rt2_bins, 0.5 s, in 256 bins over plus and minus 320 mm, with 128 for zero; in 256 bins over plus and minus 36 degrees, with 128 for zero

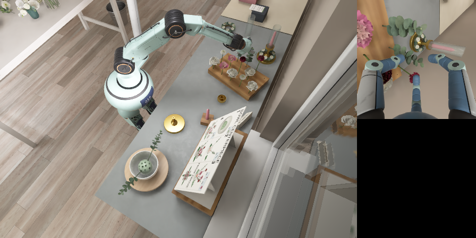R 564 513 219, 24 68 -69, 68 39 62, 58, tips 0 -37 147, 31 18 147, -32 18 147. Base. Camera 760 -616 1236, -30 40 -87, 87 49 -7

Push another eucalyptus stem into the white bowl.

0 130 133 111 128 128 128 152 128 128 128 128 128 128 128 128 128 128 128 128
